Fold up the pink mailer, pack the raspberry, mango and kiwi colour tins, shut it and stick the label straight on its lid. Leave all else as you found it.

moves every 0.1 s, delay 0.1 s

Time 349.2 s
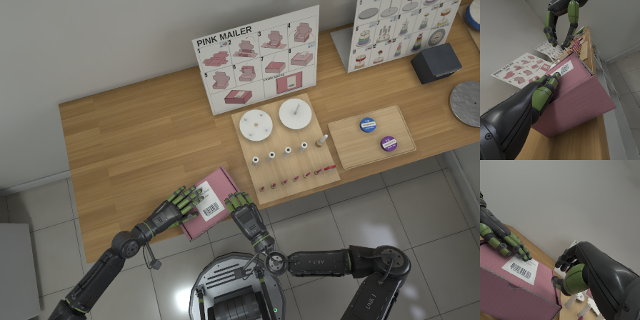C577 R493735265464577553455436562016t516533623i521564625m504564625r487564621l473566609e597701221 L449760259530592526430539441029t555396574i527357597m504347601r482355597l460377585e377710172

R502508510491493495500t499498501m500499500 Li499504504
R501511506494496497500 Li499503504m499509510
R501513502
R500516500499499500500 Li500503503m499509510
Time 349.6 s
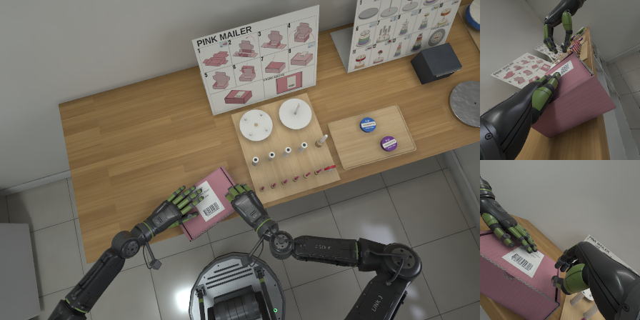C577 R493739269466584541446446565016t515532624i521562625m504563625r487563621l473565609e598697222 L449760259530592526430539441030t555396574i527357597m504347601r482355597l460377585e377710172

R500516500e497505500 Li499507507m499508509
R500510499 Li499507507
Li500502502
Rt500494501 Li501501500m500507507
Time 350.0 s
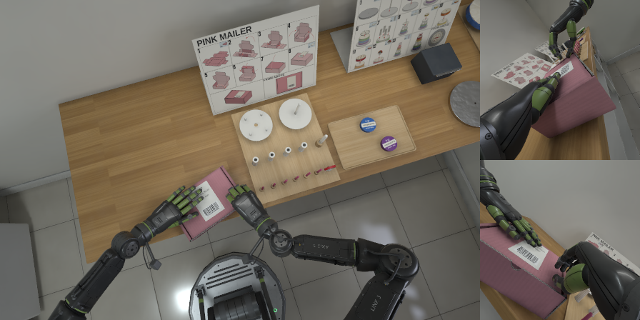C577 R494744268465584541445446564011t515537623i521562625m504563625r487563621l473565609e597699221 L449759259530592526430540441028t555396574i526359600m503348603r482356599l460377585e377710172

Rt501492502 Li501501500r501501502
Rt501491502 L499510498i501501500m501506507
Rt501490502 L502507498i501502500m501506506r501501501
Rt501489503 L506504498i501502499
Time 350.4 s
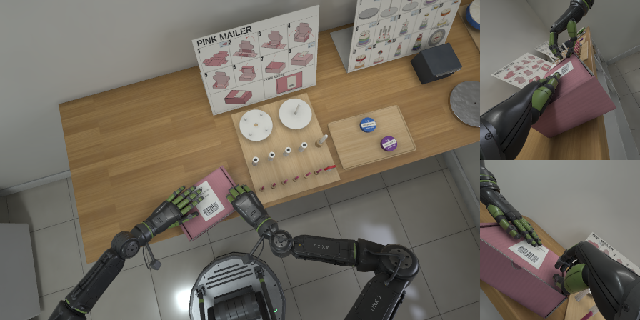C577 R494744268465585540445447564011t515537623i521562625m504563625r487563621l473565609e597699221 L449760259530592526430540440029t555396574i526358599m504347602r482355598l460377585e377710172

Rt501488503 L512504498i501502499r501501501
Rt501488503 L515505497497502503500i501502500
Rt501487503 L515506492i500500501
Rt501487503 L514505487i500499501m504505504
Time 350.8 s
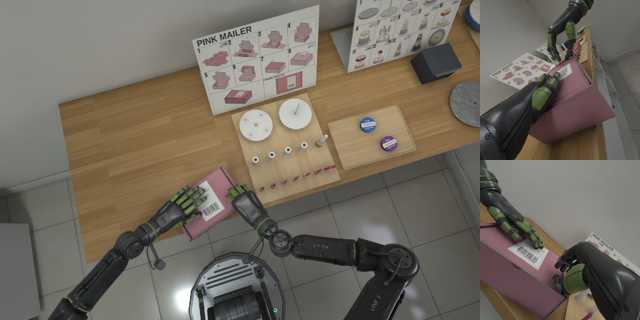C577 R493744269465584541445446564012t515535623i521562625m504563625r487563621l473565609e597699222 L453759259529592526430539440027t555396574i527360598m502348604r483356599l460377585e378709173

Rt501486503 L513505483i500498499m505505504r500500499
Rt501486503 L512505481i500499500m506505503
Rt501485503 L512505480i500499499m506504502
Rt501485503 L511505481i500499499m505503502r499500500
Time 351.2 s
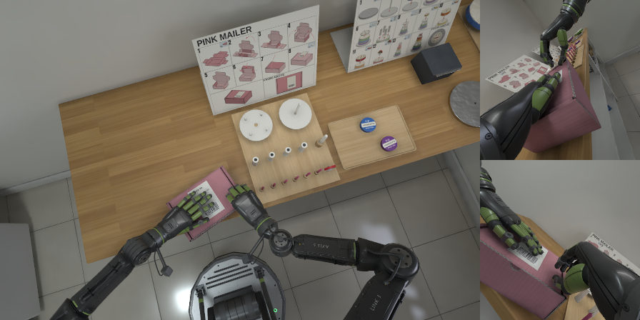C577 R493744269465584541445446564013t515534623i521562625m504563625r487563621l473565609e597699222 L458760254529592525430539440029t555396574i527358597m503347603r483356598l460377585e378710172

Rt501484503 L505503482i500500501m504505503r500501502
L499503483r500501502
Rt500483503 L492502485i500500501m501505503r500501502
L486503487m500504504r500501501
